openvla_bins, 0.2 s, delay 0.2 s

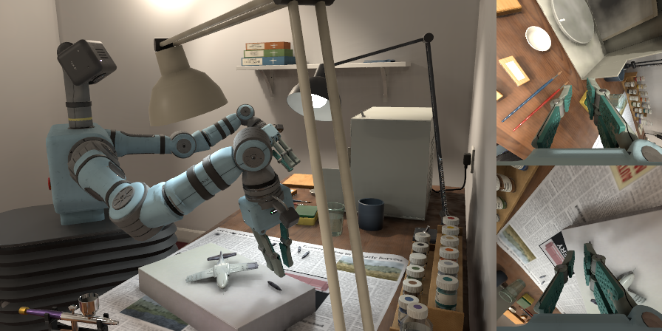R 60 177 839, 23 88 41, -84 40 -38, 15. L 140 -6 1514, 65 73 -20, 32 -51 -80, 25. Camera 462, -3 -98 -22

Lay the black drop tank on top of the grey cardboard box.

139 118 123 135 140 117 33 128 128 128 128 128 128 53
